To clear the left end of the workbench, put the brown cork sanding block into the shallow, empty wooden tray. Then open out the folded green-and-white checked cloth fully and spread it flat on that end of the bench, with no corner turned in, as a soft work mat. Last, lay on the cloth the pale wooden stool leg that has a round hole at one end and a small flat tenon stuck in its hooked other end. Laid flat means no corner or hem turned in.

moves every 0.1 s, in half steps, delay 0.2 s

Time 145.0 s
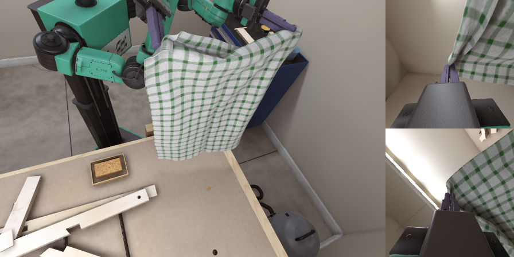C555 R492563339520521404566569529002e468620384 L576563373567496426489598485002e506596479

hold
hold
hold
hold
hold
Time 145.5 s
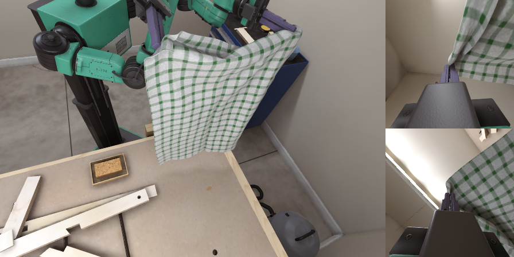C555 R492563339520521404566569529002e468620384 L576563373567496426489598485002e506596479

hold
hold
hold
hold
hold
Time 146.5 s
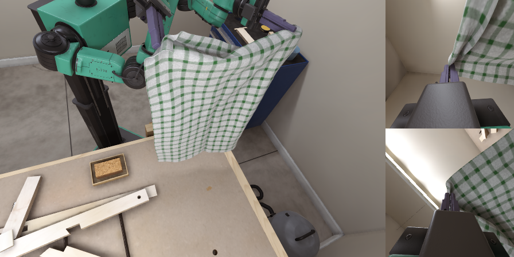C555 R492563339520521404566569529002e468620384 L576563373567496426489598485002e506596479

hold
hold
hold
hold
hold
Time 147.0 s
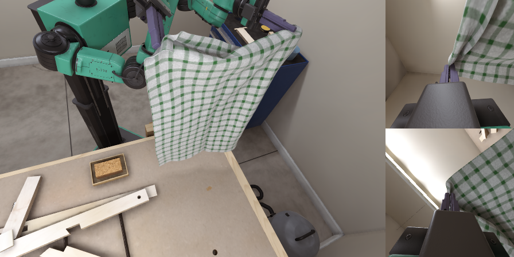C555 R492563339520521404566569529002e468620384 L576563373567496426489598485002e506596479

hold
hold
hold
hold
hold
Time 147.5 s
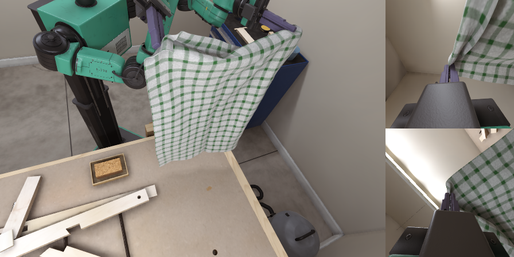C555 R492563339520521404566569529002e468620384 L576563373567496426489598485002e506596479

hold
hold
hold
hold
hold
hold
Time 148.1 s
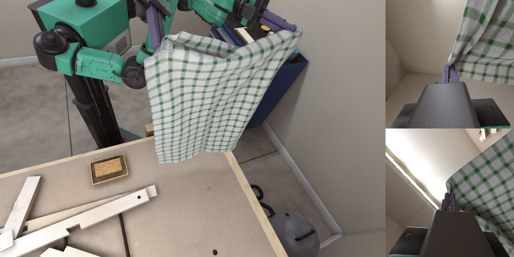C555 R492563339520521404566569529002e468620384 L576563373567496426489598485002e506596479

hold
hold
hold
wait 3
R501500487 L499500488500498500500
R506500472 L506500474500496498500
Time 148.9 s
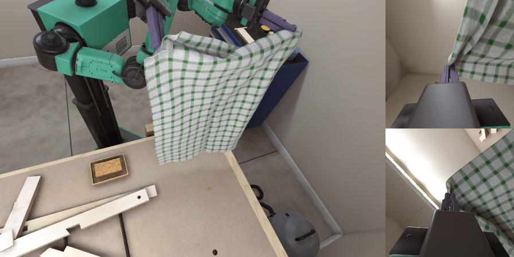C555 R492563339520521404566569529002e468620384 L576563373567496426489598485002e506596479

R517500447498500500500 L517504447499492496500
R526502426496500499500 L526506424497488497500
R528504416 L528506416495488497500
R526502418 L526508418497488497500
R515508449494498499500 L515514449
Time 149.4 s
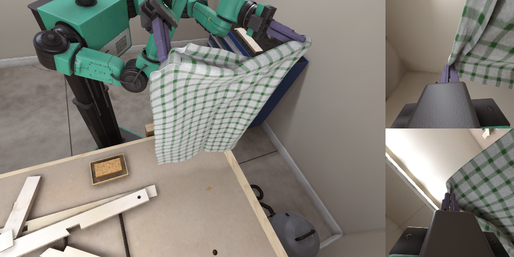C555 R498564325520519404566570527002e467621378 L582565359572494431492598483002e504597459

R493526506487498499500 L493530506502498502500
R476540557482498500500 L477542559503504505500
R467542590482500502500e472576513 L468544592506508507500
R465544598481500506500 L464546601508510508500
R463548590480498511500 L461552591508510508500
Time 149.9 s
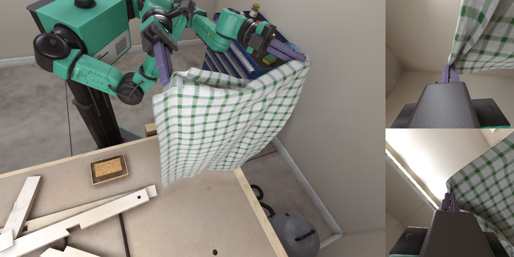C555 R496572327522508403565573521002e462635377 L581573361573497431490599486002e506602464

R463554578479498515500 L463556578510508510500
R463560570480498519500 L463560570512508509500
R464568566481500523500e438568516 L466566565513506511500e481502588
R467576563483502526500e431566522 L469576562513504513500
R473584560486506528500e424560528 L473582562516502515500
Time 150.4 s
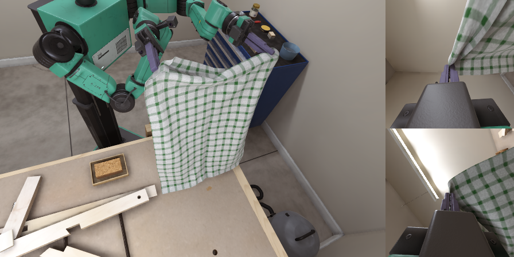C555 R489585347525494403555583509002e453650380 L573587381568508427482598494002e506605488

R476588555488508527500e425550521 L476590555516502515500
R477590550488508527500e424542519 L479592550516500515500
R476592547488508529500e415538534 L478592546518500514500
R475592545488508529500e413528541 L475590545518500516500
R476590547490508529500e420518535 L476588547518500516500
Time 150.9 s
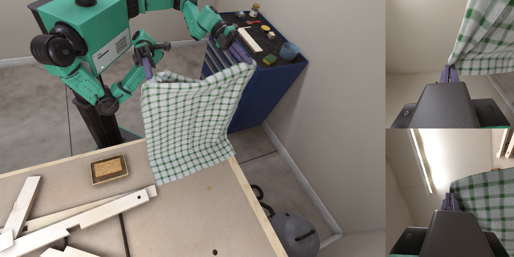C555 R482611363523486404529595493002e427668387 L566613398564528429469595509002e498608507

R476586549488506529500e427510529 L476586549518500514500
R478582548487502532500e436506517 L476584549515500513500
R480574546487498532500 L478576546515500513500
R478566540487496532500 L481568541513500513500
R479558535487492534500e443498509 L482560537513500511500
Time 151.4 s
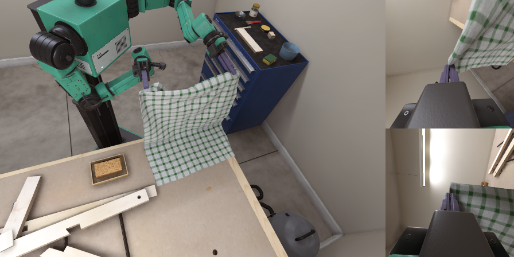C555 R477634377525481405501598481002e408671393 L561636411560546434457587522002e492610516

R481552535487490532500e440494514 L482554537512500509500
R482548537487490532500 L480546537510500510500
R481546535485488532500 L479544535510500510500
R483546533485488532500 L483546535510500510500
R485548532487488532500 L485548534510500510500
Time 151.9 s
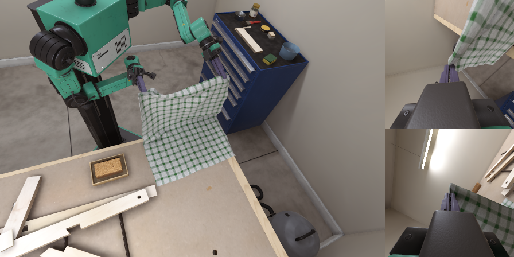C555 R472648387539478411475591467002e395670393 L556650421555558439449580531002e487611522

R485552534489488531500 L483550533512500509500
R482558537491488531500 L481556535512500509500
R480570537495488532500 L480566537513500511500
R480584537501490533500 L480578539513500511500
R482596537510492533500 L482590539513500511500
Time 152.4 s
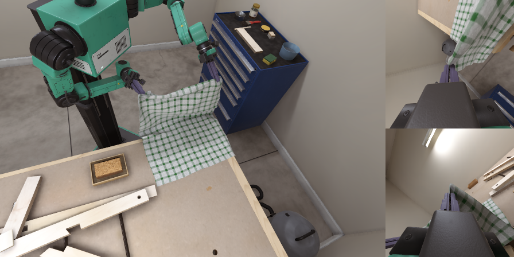C555 R468664397555484418455576454002e387668393 L552666431548569446442571539002e483612525

R485604532519496529500 L485598534513500511500
R488606527526498523500 L486598528513500511500
R487600524527498520500e504498519 L487592524512500509500
R488584519522500517500e512502508 L488578519510500508500
R491556512515500513500e512502506 L491552512508500506500
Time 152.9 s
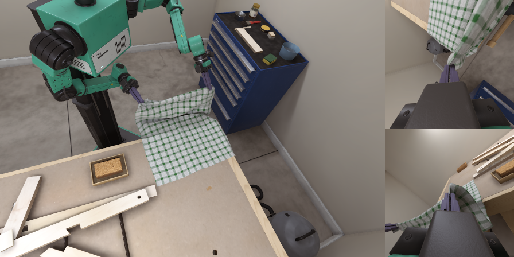C555 R465691406560510421439570463002e385666399 L549691440541579455435560546002e485616523

R495532507510500508500 L493528506
R497512503 L497510503
hold
hold
hold
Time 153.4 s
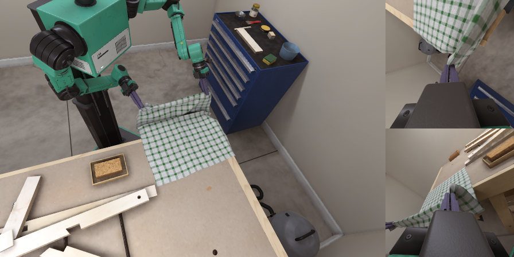C555 R464700408559521422435569469002e387666400 L548699442538582457433557548002e486618522

hold
hold
R500500498
L500498498
R500498498
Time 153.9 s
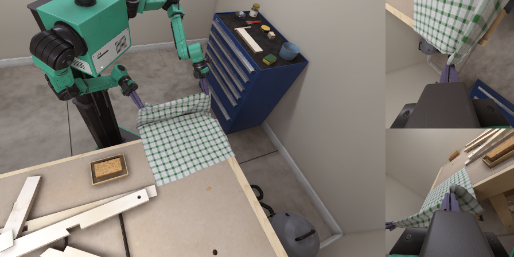C555 R464700408559520422435569469002e387666400 L548699442538582457433557548002e486618522

hold
hold
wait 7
R496508501502500502500 L496506501502504500500
R495522503505500503500 L495520503505508497500
R493538506507500505500 L492536510506514492500
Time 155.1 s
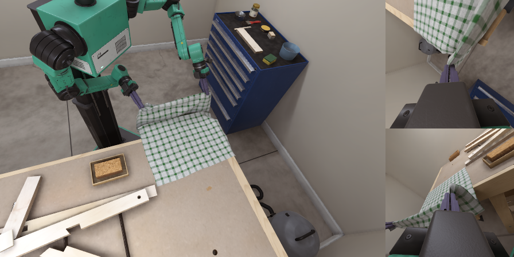C555 R464700408559520422435569469002e387666400 L548699442538582457434557549002e486618521

R494546508507500505500 L491546514508518490500e503510495
R494540508507500505500 L492540512506516492500e506508492
R495530505505500503540 L495526507505510495540e503508495
R497514503502500502540 L497512503503504495540e502504498
R498504498500500502534 L496502499502502498540
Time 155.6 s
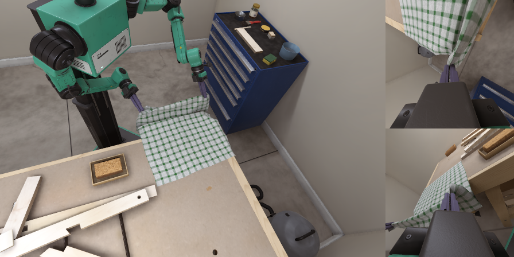C555 R463710410558527423432568472002e389666402 L547709445538582457444557560002e487620520

R498500498 L498498498
R498498498
R503490493500500498500 L498490500498496502500
R507482486 L496480501497492505500
R516468472497500497500 L497464503494484508500
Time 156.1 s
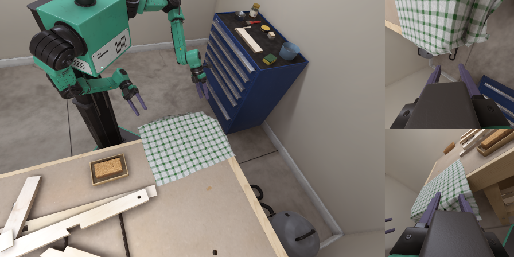C555 R463711410558527423432568473045e389666402 L547710445538582457445557561045e487620520

R524458460495500497500 L494452501488478511500
R530454452494500499500 L496446499487474513500
R533454445492498502500 L497448495485470514500
R536458441493498504500 L498452490485470514500
R540464440495498505500 L499458488485470514500
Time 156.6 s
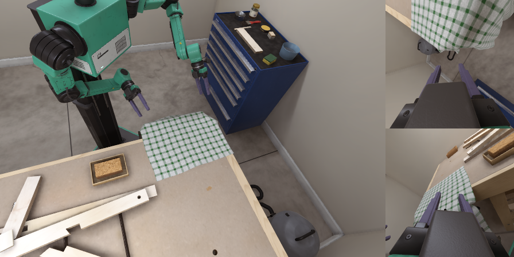C555 R470701401558524422432567470045e387668395 L547699446539582457430556544045e483616524

R541468437495498507500 L502462483484470512500
R541472437496496511500 L501466479482470512500
R543474435496496511500 L501468477482472512500
R541476435496496511500 L501468477482472512500
R541476435497496513500 L501470477482470512500
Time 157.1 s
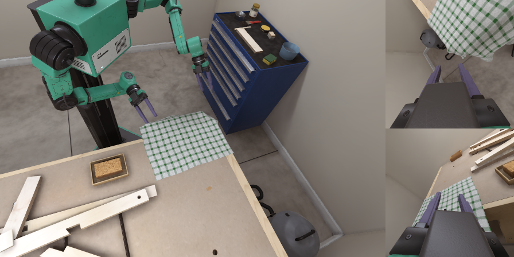C555 R481692384558526423428560465045e389669386 L547689442541580455415551513045e483615525

R541474437495496513503 L502468475482470510500
R540472440495494515500 L502468473482472510500
R538470442498490519504 L503466467482472512503
R537464446499484521500 L503466460482472512500
R536462451498480525505 L506464454482472512505
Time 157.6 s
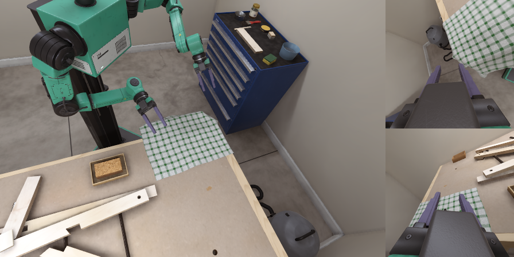C555 R493686367558531425422549460051e393670381 L549681435544577454411541481045e485615523

R533462456498478527500 L505466450482474510500
R528464461498478527506e526500471 L507466449482476510500
R525462468498476527500 L507468451482478510500
R522462470498476527505 L507470451483480508505
R520464473498476527500 L505470452483480508500
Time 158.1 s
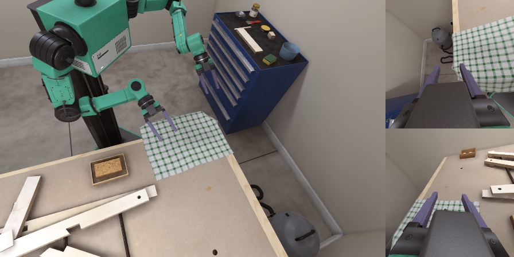C555 R502676355563544436422529444062e399670374 L551672423547574453415525454050e491616516

R520464473498476527505 L505470452483480508500
R520464473500476527500 L505470452484480510500e526498463
R520464473500476527505 L505470452486480509504
R519466475500476525500 L506472455485480507500
R517470478499480523500 L505476460487484505500
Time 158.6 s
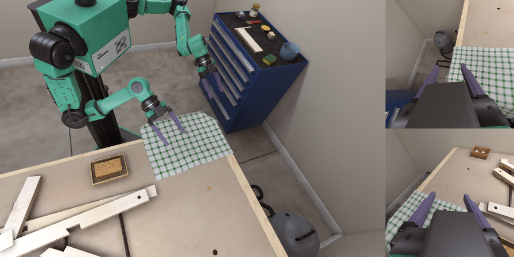C555 R509667347563560450432510427077e412669367 L553665410550571451424510436059e498617507

R511478483500486516500 L503482470491488504500
R505484493500490510500 L500486482493492504500
R500490498
hold
R498498500500500500500
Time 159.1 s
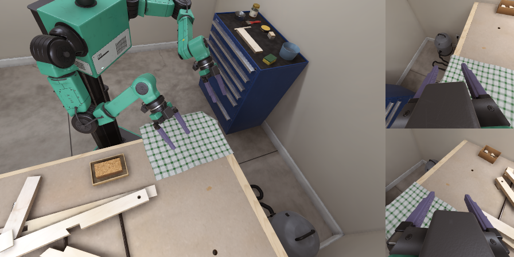C555 R513661343559569459443500418077e421666362 L555660401552570451432500427059e501617502

L498498500
hold
hold
hold
L496498501
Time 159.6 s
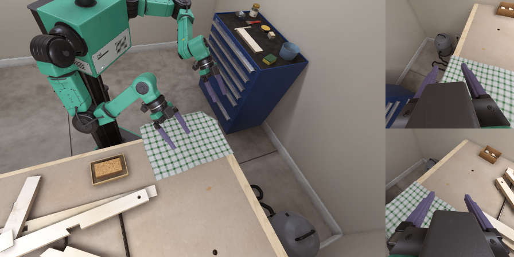C555 R513661343559570459443500418077e421666362 L555660401552569451432500427059e501617502

R497500503
L497500503
hold
hold
hold
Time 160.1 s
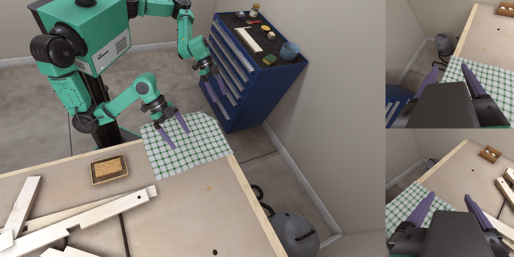C555 R513661343559570459443500418077e421666362 L554660402552569451432500427059e501617502

Re497490476
Re492474440
Re489460418
Re489452418
Re490444422
Re494438428
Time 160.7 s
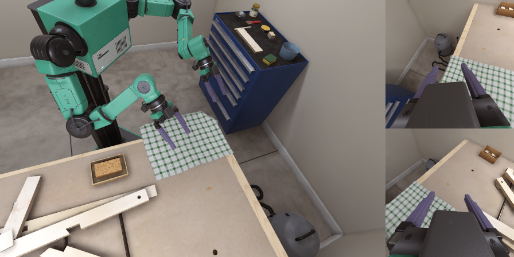C555 R513661343559569458442500418077e419659348 L554661402552569451432500427059e501617502

Re495434435
Re498434445
Re499432453
Re501434461
Re501436467
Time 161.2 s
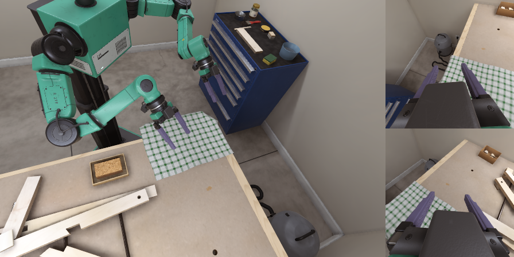C555 R513661343559569458442500418077e417641331 L554661401552569451432500427059e501617502

Re504436472
Re505440478
Re504444483
Re505446487
Re506448490
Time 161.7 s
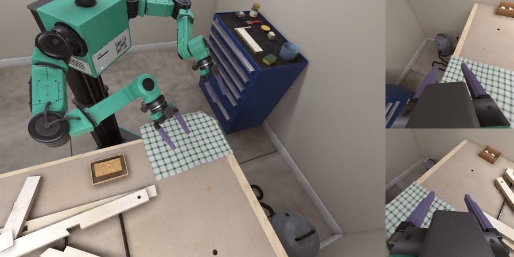C555 R513661343559569458442500418077e418625324 L554661401552569451432500427059e501617502

Re509450494
Re505454495
hold
hold
hold
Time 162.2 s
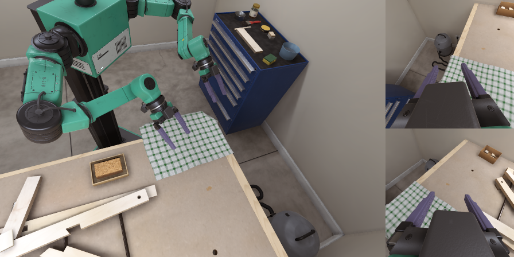C555 R513661343559569459442500418077e419614323 L554660401552569451432500427059e501617502

hold
R498500500 L498500500
R498508500e504508501 L498508500e502508498
R498518500e504518501 L498518500e502520498
R498528502e504532501 L498528500e502532498
R498538502e502540502 L498538500e502540498
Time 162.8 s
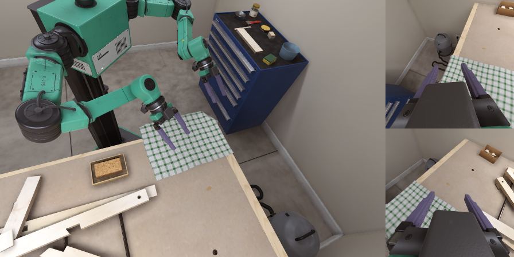C555 R513663343559570459443500418077e419615322 L554663401552570451432500427059e501619502

R498548500e502544502 L498546500e502544498
R498552500e502548502 L498550500e500548498
R498542500e502542502 L498542500e500542498
R496530501e502532500 L497532503e502534498
R496534501e502536500 L497534503e502536500
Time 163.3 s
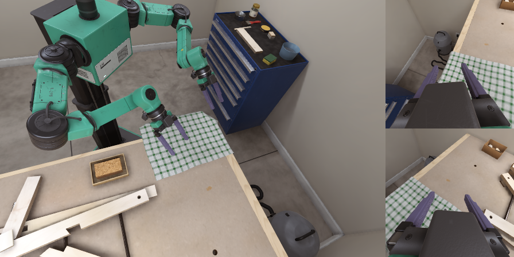C555 R513676343559570459443500418077e419627323 L554675401552570451432500427059e501631502

R496542501e502544502 L498540502e502544498
R498540500e502544502 L498540500e502542498
R500538500e504542501 L498540500e502542498
R498540500e504544501 L498540500e502544498
R498546500e502546502 L498544500e502548498
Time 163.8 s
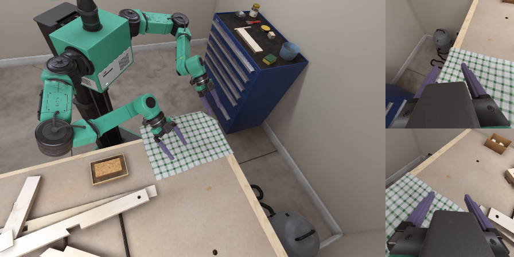C555 R513686343559570459443500418077e419638323 L554686401552569451432500427059e501641502

R498546500e502546502 L498544500e502546498
R498542500e502546502 L498544500e502544498
R498540502e502544502 L498540500e502544498
R497542503e502544502 L498540500e500546500
R498542500e502542502 L497542503e502542498
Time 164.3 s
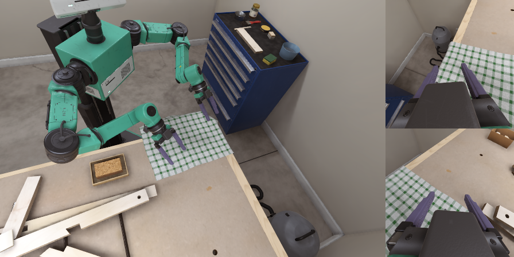C555 R513698343559570459443500418077e419650323 L554698401552569451432500427059e501654502

R498540500e502542500 L498542502e502542498
R498540500e502544502 L498540500e502544498
R498540500e502544500 L498540500e502544498
R498536500e502542500 L498536500e502542498
R498528500e502536500 L498528500e502536498
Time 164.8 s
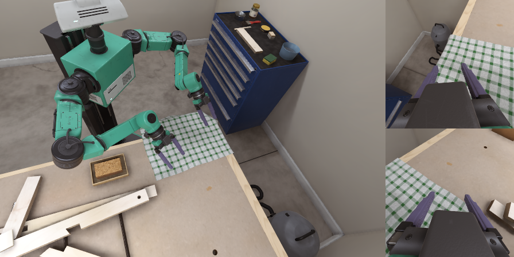C555 R513710343559570459443500418077e419662323 L554710401552569451432500427059e501665502

R498516500e502524500 L498516500e500524500
R498506502 L498506502
hold
hold
R498500500
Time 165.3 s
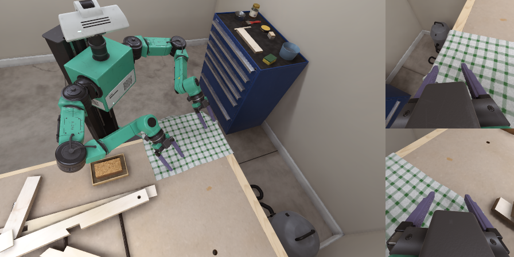C555 R513714343559570459443500418077e419667322 L554714401552569451432500427059e501670502

hold
R498500500
R500506500500496500500 L500506498
R502514500498492500500 L502514498
R502528500498492500500 L502530498
R500540502500492500500 L500542502
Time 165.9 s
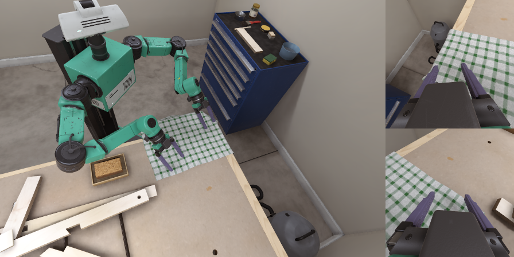C555 R513715343560570460444500417077e419667322 L555715401552570451432500427059e501671502

R500534502 L499536504
R498522502 L498522502
R502510491500498498500 L502510491
R507504478 L508506480500498498500
R515504460 L516504461
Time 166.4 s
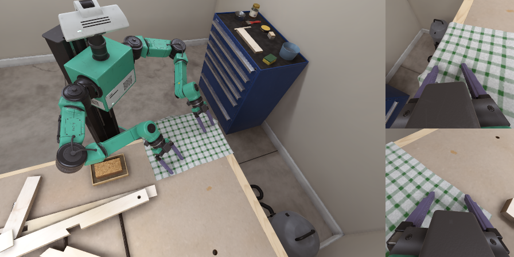C555 R514723343562569463449500414077e417670322 L555723401553569451432500427059e501675500

R522504444500500498500 L522504446500500498500
R526504436497500497500 L525504439498500498500
R526504435 L525504439497498497500
R524504435500498498500 L525504439
R524504435500498498500 L526504436498498498500e509502432
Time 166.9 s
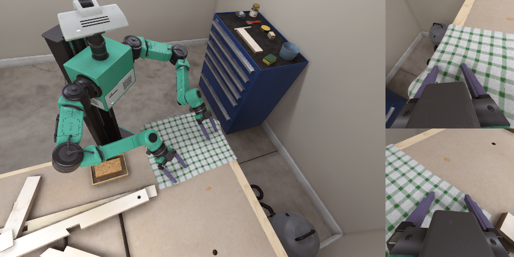C555 R519723330564567462449500414077e415669322 L561723388555567450433500426059e504677487

R526504435497500497500 L526504436497498497500e505500433
R526504436497500497500 L525504439
R525504437 L525504439500500498500
R525504437500500498500 L525504439498500498500
R526504435499500496500e517498502 L525504439497498497500
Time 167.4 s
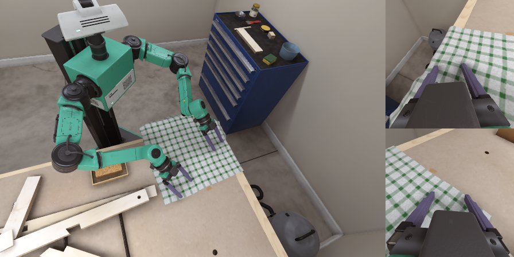C555 R526723313566565462450500413077e415669322 L568723371557565449433500425059e505677470

R526502436497498497500e517492502 L525504439
R525502437e519496504 L525506439499498496500
R523502439500500498500 L525506441
R519502450500500498500 L520508452498500498500
R514502464498500498500 L513506466
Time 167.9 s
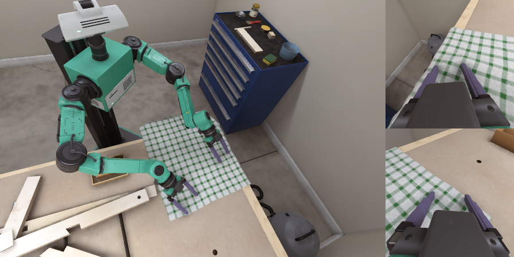C555 R533723297568562462452500413077e420669323 L574723355559562449434500425059e499678448

R508502482 L507506484
R505502493 L501506496500498500500
hold
hold
hold
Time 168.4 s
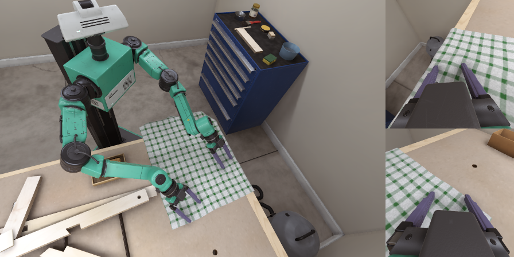C555 R535723292569561462452500412077e422669323 L576723351560561448434500424059e494677439

hold
hold
hold
hold
hold
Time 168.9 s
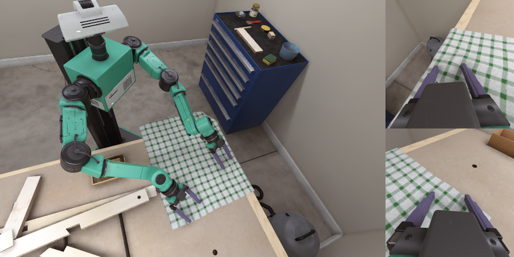C555 R535723292569561462452500412077e422669323 L576723351560561448435500424059e494677439

hold
hold
hold
hold
hold
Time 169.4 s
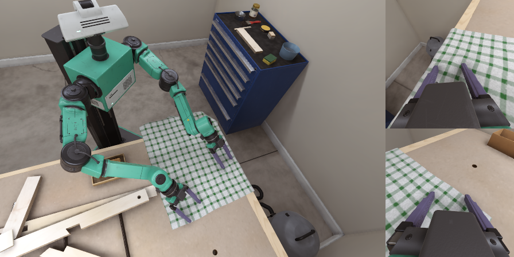C555 R535723292569561462452500412077e422669323 L576723351560561448435500424059e494677439

R500500500 L499504504
R502492500503502503500 L501494504503502503500
R502482502504504507500 L499486506506504507500
R499472506504504507500 L490478521508504508500
R494470512504504509500 L481470543508504506500e543494564
R491476514504504507500 L476472567505504505500
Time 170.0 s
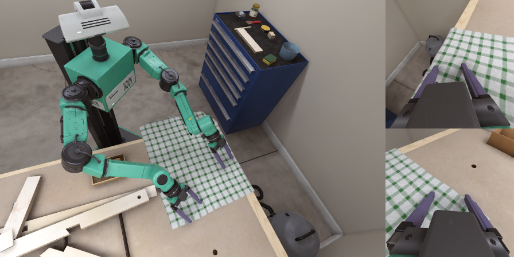C555 R535720292566565462450500413077e423667323 L576721351556565449433500426059e496675441

R490488519503502505500 L469486587503502503500
R489498515 L464498594501500504500
R489500513500500502500 L464500594501500504500
R489510513500500502500 L468510577
R491524512 L479524550502500502500
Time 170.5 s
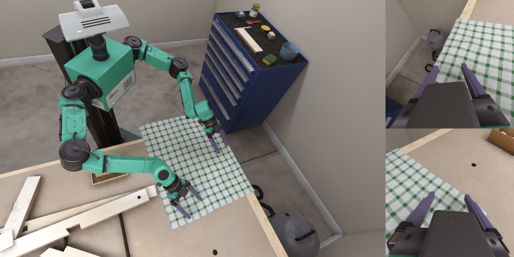C555 R533718295562569462449500414077e422664323 L569718373553569451432500427059e505677470

R494528510 L488530527
R497522505 L494522512
R503512493 L501512496
R506504480 L506504480498500498500
R511502467498500498500 L511504467497498497500e501498461
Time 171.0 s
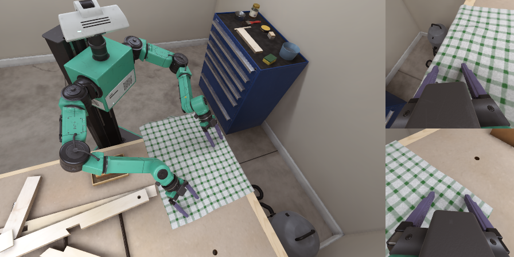C555 R532723297562569463449500414077e422666323 L566723379553569451432500427059e505680477

R516502455497498497500 L516504453497498497500
R519502448497498495500 L520504446497498497500
R519502447497498495500 L520504444497498497500
R519502447497498497500 L519504447497498497500
R519502447497498497500 L519506447497498497500
